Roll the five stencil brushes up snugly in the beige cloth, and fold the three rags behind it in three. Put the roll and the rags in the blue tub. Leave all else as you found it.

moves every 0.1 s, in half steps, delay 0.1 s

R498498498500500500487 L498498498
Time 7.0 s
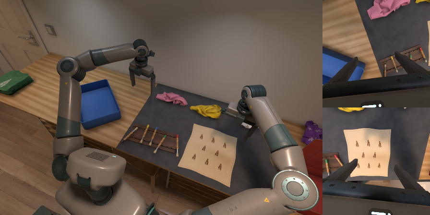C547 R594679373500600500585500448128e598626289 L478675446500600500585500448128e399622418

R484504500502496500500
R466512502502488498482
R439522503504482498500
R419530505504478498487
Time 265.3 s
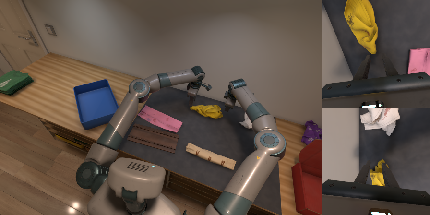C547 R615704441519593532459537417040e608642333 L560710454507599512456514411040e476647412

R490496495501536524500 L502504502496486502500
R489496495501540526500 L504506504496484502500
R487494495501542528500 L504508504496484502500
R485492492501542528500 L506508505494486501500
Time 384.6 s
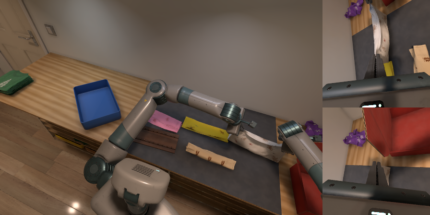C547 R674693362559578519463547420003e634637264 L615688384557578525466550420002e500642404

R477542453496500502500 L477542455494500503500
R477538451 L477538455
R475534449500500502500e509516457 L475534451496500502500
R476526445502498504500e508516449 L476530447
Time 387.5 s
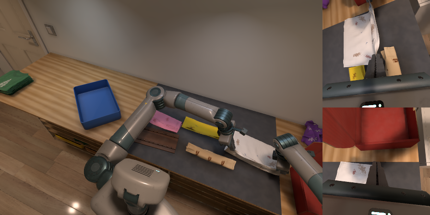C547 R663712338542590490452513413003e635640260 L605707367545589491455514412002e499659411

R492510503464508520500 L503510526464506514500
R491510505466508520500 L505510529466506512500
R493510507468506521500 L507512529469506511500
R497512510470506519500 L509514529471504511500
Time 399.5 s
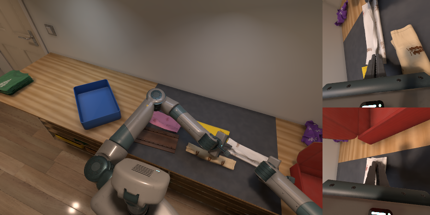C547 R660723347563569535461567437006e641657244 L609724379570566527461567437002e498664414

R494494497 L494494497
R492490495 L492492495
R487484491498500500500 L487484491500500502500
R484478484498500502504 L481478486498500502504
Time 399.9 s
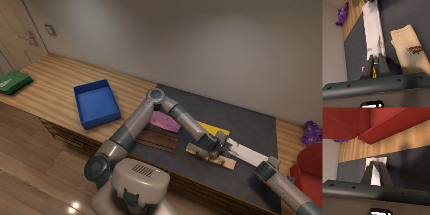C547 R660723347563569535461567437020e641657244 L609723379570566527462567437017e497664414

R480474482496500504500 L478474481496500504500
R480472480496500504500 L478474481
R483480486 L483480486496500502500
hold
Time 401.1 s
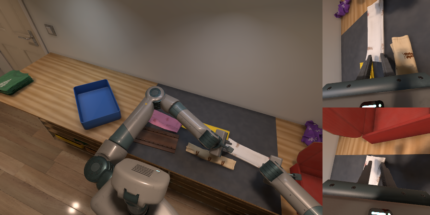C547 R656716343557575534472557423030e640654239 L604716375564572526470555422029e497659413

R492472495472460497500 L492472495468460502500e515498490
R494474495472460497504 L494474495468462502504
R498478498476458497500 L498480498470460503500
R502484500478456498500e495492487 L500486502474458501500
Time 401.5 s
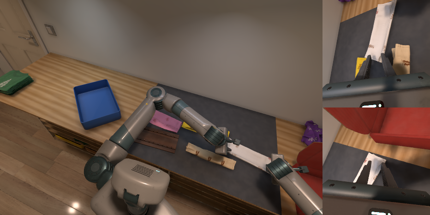C547 R656712342551579534492544411034e638651236 L604712374557578526489539408033e499658411

R506488505480456498500 L502488504476456501500
R505490507482454496503 L503490506478456502503
R507490507482454496500 L505492509478456502500
R509492507482454496500 L507492511478456502500
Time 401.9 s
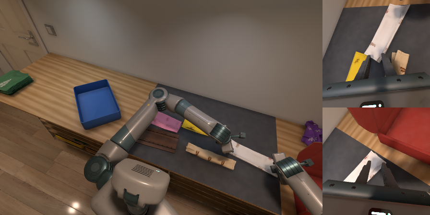C547 R656710342543583536515533407037e638650234 L604710375550582527511525404036e503658408

R511492507482454496500 L509492511478456502500
R511494507482454496503 L507494511478454502503
R509494507482454496500 L507494511478454502500e522500480
R509494507482454496500e501494512 L507496509478456500500
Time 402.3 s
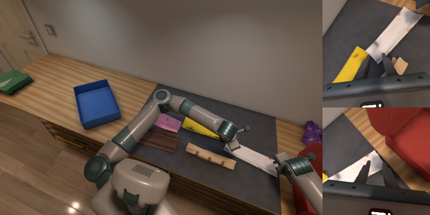C547 R659709344535586538539523411040e638651233 L606709377542586528535513407039e507658405

R511498507486456496500e501496512 L507500511480458498500
R511504509490458497500 L507506511482460498500
R513512509492460497500 L507514511486462496500
R513518509494460497500 L509518511486462496500
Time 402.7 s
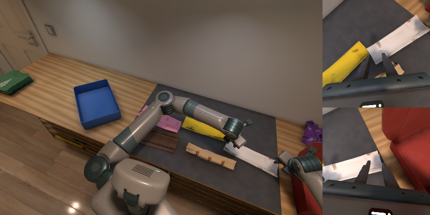C547 R661709345527588539561515422040e638651234 L608710378536589527556502417039e510658403

R513520511494460497500 L507520511486462496500
R513520509494458497500 L507520511486462496500
R509516509494458495500 L505518509486462496500
R507514507496460496500 L503516506488464497500
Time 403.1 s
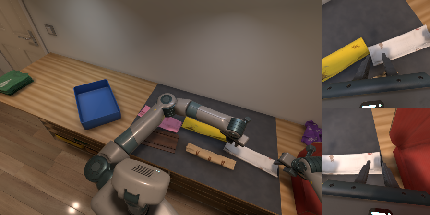C547 R663713347519589541577512437040e639653235 L609713380532591527572495431039e513661401

R504508504496472498500 L502510504492474497500
R500504502
hold
hold
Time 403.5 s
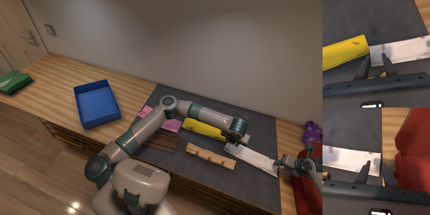C547 R665715348513590541587510452040e639655236 L610715381529592527582491444039e515663400

hold
hold
R500512502496500502500 L496512504496500502500
R501526506491500505500 L495526508493500505500
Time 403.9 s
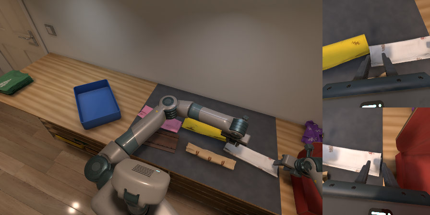C547 R664715348513590541587510452040e640655236 L610715381529592527583490445039e515663400

R503542510489500507500e505498543 L495542510489500505500
R505548511489500507500 L495550511489500505500
R503544508491500505500 L495546508
R500538504 L495538506496500504500e502524502
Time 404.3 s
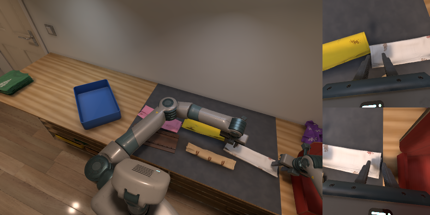C547 R665722349509593536587510452040e640655241 L610722383526594522583490445039e514667401

R498530500 L496530502e502518500
R498524500 L498524502e500512500
L498516500
hold
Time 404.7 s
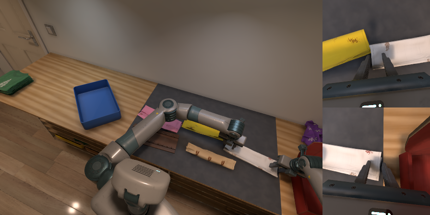C547 R666727350508594534587510451040e641656243 L610727383525595521583490445039e514671402

hold
hold
R496502502500500500494 L498502498500500500494
R494500503500500500488 L500502496500500500490
R491500505 L502502496500500500490
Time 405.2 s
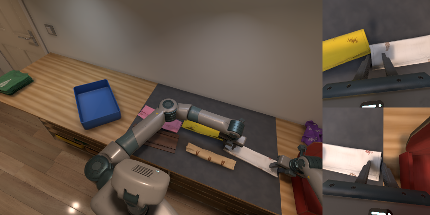C547 R666728350509594534587510451034e641657244 L610728383525595521583490445039e515671402

R489500505502500500494 L505500494500500498492
R487500507 L507500495
R489500505502500500493 L509500493500500498490
R487500505 L507500495500500500494
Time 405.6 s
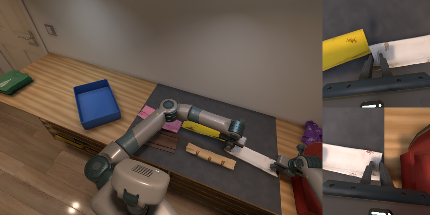C547 R665728350509593535587510451023e641657244 L611728383525594521583490445022e515671401

R489500505500500500494 L507500495500500500491
R487500505 L505500494
R489500505498500500495 L505500494500500500494
R487500505500500500495 L505500494500500500494
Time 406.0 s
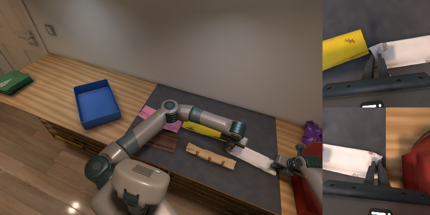C547 R664728351509593535587510451011e641657244 L612728382525594521583490445012e517671400

R489502505 L505500494
L504500496
R494502501
hold
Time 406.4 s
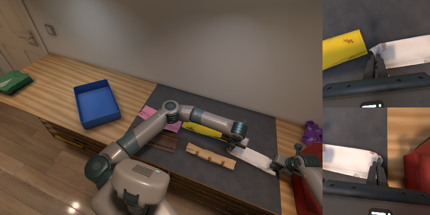C547 R662728352509593535587510451004e641656245 L613728381525595521583491446007e518671399

hold
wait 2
R496490500 L498490498
R494480499 L498478498
R494464499 L498464496
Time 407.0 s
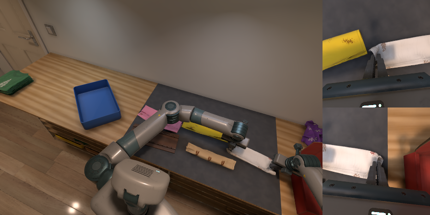C547 R662727352509593535587510451003e641656245 L613728381525595521583491445007e518671398

R492452499 L496454496
R492446499 L496448496
R492446499e495478508 L496448496
R494452499e495478508 L496452496
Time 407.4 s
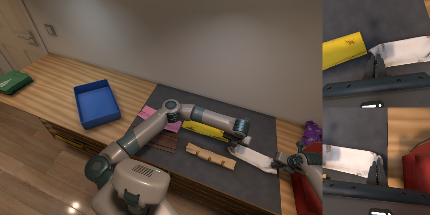C547 R661722352509593535587510451003e640654244 L613722381525595521583490445007e518667398

R494460499 L498458496
R494472497 L498472498
hold
hold
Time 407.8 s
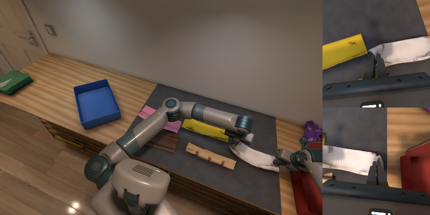C547 R661715352509593535587510451003e639651244 L613715380525595521583490445007e518664397

hold
hold
R492486501 L490486501
R486472502 L484472502
R477458506 L475458503
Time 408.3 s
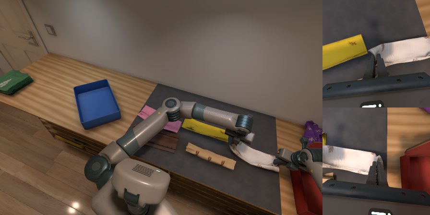C547 R661714352509593535587510451003e639651244 L613714380525595521583491445007e518663397

R471448505 L471450505
R469444507 L469446505
R465448508 L467448508
R457454511498502502500e490470517 L460454516500504500500e470474521
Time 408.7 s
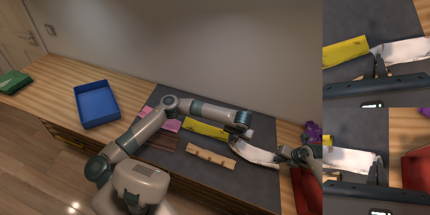C547 R657707353509593535587510451003e638648245 L610707381525594521583490445007e515659398

R446462514498506500500 L453462525500506500500
R436466517500508500500 L444468532498508500500
R427470520500510500500 L440470538500510500500
R423472522500510500500 L435472539500510500500
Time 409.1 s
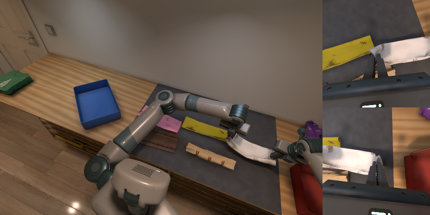C547 R650701355510593534586510449003e637643247 L603701384526594521582490443007e509656403

R421474522500510500500e485464531 L435474541500510500500
R423474522500510500500 L435476541500510500500
R427476520500510500500 L439478540500510500500
R436480519500508502500 L446480532500510502500
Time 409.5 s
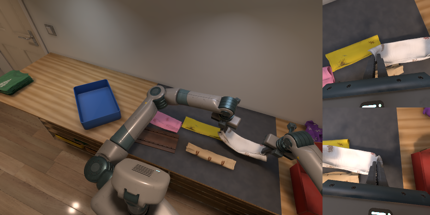C547 R638697358512593534582510444003e634637251 L593697391527594519578490439007e499655410

R448484514500508502500 L455484525500510502500
R465490510 L470488517
R481494504500504500500
hold
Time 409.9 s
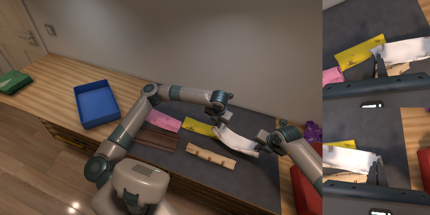C547 R629694361513594533580510440003e632634254 L586694395528595517575490434007e492655415

L496498500
hold
R496496500
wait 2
R496496500
hold
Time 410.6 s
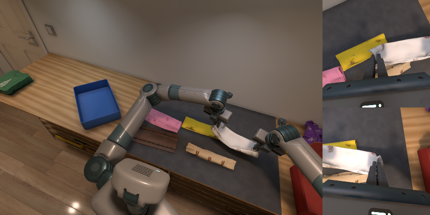C547 R628694361513594533579510440003e632633255 L585694396527595517575491434007e491655415

hold
B499503502
B498512507
B496525514
B493538521
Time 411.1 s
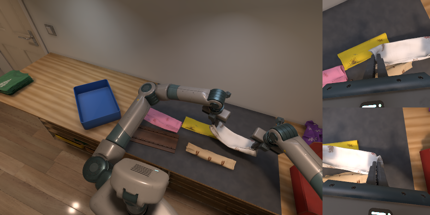C547 R625694364512593533580511441003e630633257 L582694398527595518576491435007e488655416

B491549527
B489556531
B488560533
B488560533
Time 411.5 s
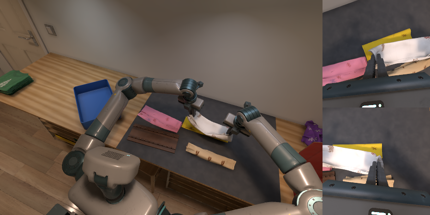C547 R595694387510594534585510448003e613633278 L549694417526595520581490442007e458655425

B489557532
B490552530
B492544526
B494534520
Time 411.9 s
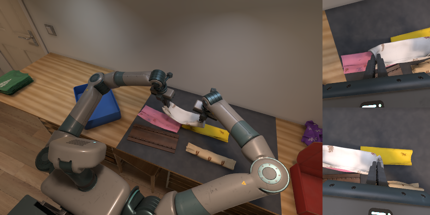C547 R561694407507594535589510456003e589633301 L512694433524595522586490450007e421655433

B496522513
hold
hold
hold
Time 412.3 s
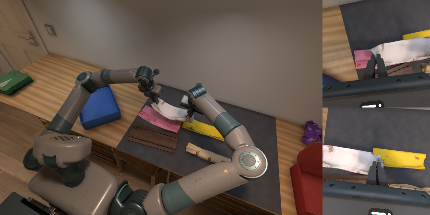C547 R549693414506594535591509459003e578633311 L500694438523595523587490453007e405655435

hold
hold
hold
hold
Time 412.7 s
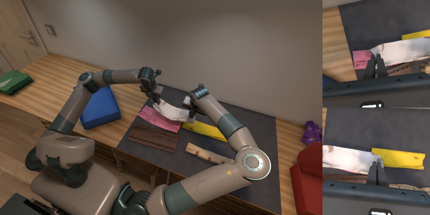C547 R551694413506594535591510459003e578633310 L501694437523595523588491453007e406655435

hold
hold
Re503510508
Re511528513
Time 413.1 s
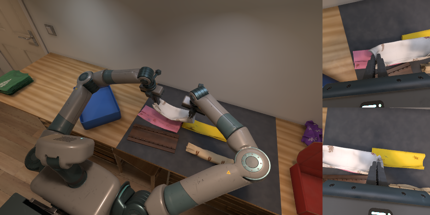C547 R551694413506594535591510459003e578633310 L501694437523595523587491453007e405655435

Re518546518
R496498500e522556520
Re522558522
Re520558522
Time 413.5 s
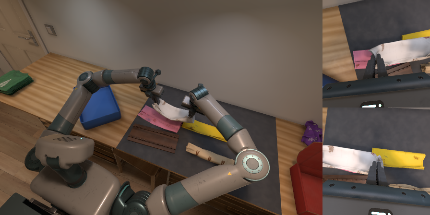C547 R550694413506594535591510459003e581638312 L501694437523595523587490453007e405655435

Re517558524
Re516560524
Re513560526 L496498500
R492498501500502500500e509552527 L490496503
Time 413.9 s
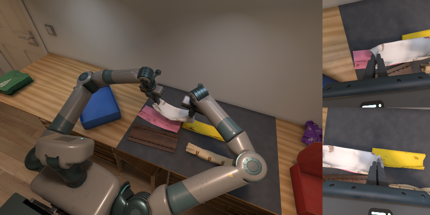C547 R550694413506594535591510459003e584647315 L501694437523595523587490453007e405655435

R475494505500504500500 L475494511500504500500
R452492513500508500500 L455492523500508500500
R429488522500510498500 L434492535500512500500
R410490528500512498500 L419490545500512500500
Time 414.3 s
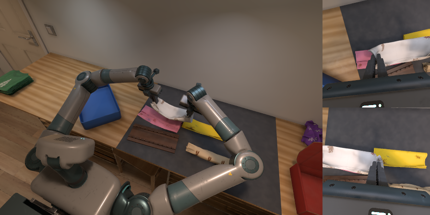C547 R546693414506593535589510457003e584653319 L497694440523595523586491450007e402655436

R400488531500512500500 L408490552500512500500
R392488534500512500500 L401488556500512500500
R386486534500510500500e441452580 L397488557500512500500
R383486536500510500500e435448579 L395488559500510500500
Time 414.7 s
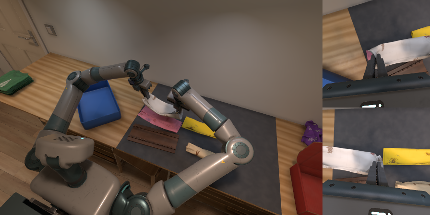C547 R531692420509594534586510451003e578648331 L483692448525595521583490444007e388658439

R384488534500512500500e431452579 L397488559500510500500
R388490532500512500500e429462579 L399490555500512500500
R390492528500514500500 L406494552500514502500
R393494525500514500500 L410496549500514502500e422516498
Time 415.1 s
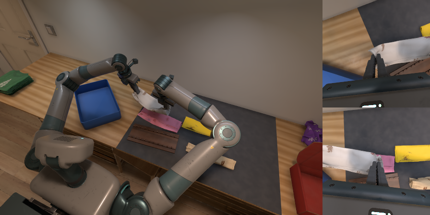C547 R512690425512594533583509445003e567640344 L466691458527595519579490439007e373660440

R393496521502516502500 L413496545500516500500e422510494
R393496521502516502500 L413496543500516500500e422512492
R391496518502516500500 L413496543502516500500e430518492
R391496518500516500500 L413494543502516500500e435518491
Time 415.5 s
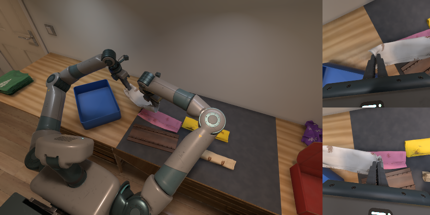C547 R495690429514594532578510438003e555635355 L452690465528595516573490432007e359662439

R391496518500516500500 L413496543500516500500
R394498517500516500500 L413498543500516502500
R394496517502516500500 L415496541500516502500
R394496515502516500500 L417496539502516500500
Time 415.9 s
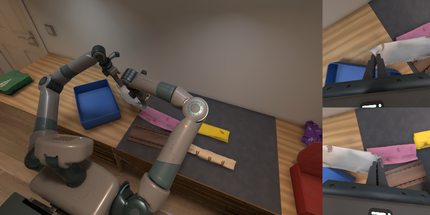C547 R477689433518594531572509431003e539631365 L438690473529595514567490426007e348665438

R396496513502516502500 L419496537502516500500
R396498513500516502500 L420498536500516500500
R396502513500516502500 L422500532500516500500
R394504511500516500500 L422504532500516500500
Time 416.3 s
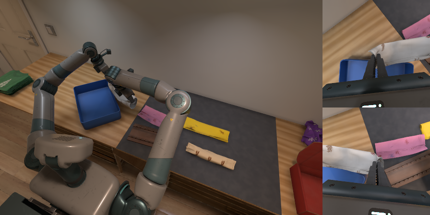C547 R460689435520594529565510425003e523629372 L424690479531594511559490420007e340667435

R392508510502514500500e386498532 L420506530502516500500e458508483
R390510508502514500500 L419508527502514502500
R390512508502514500500 L419510525502514502500
R395510507502514500500 L423510524500514500500
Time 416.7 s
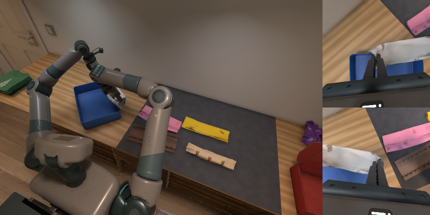C547 R443691437522594527558509419003e505628378 L411691484532595509552490415006e333669433

R401510507500514500500 L427512524500514500500
R409510506500514502500 L433510521500514500500
R421510503502514502500 L442508516500514502500
R441506502502514500500e428526512 L457506511502514502500
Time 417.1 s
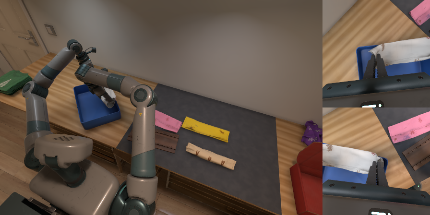C547 R426693439525594525552509415003e487630381 L399694488532594506545490411006e327671430

R466504500
L488500501
L496498500500502500500
R500498496
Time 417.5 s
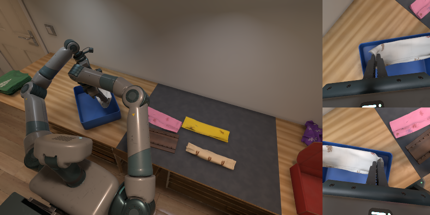C547 R420694439526593524547509412003e478632382 L395694490532595505541491409006e326671429

hold
hold
L502498496
hold
R504498496 L507498495
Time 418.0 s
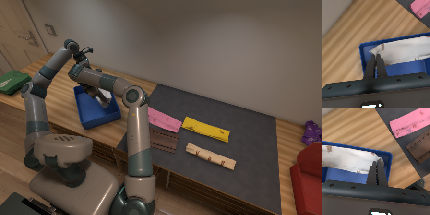C547 R420694439526593524547510412003e478633382 L395694490532595504541490409006e326671429

hold
R504500496 L505496494
hold
hold
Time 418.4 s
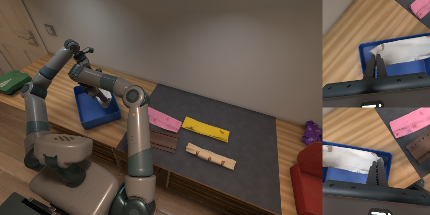C547 R421694439526593524547510412003e478633382 L395695489532595504541490409006e326671429

hold
R500516496 L500518496
R500538496 L500540496
R500564498 L498564498
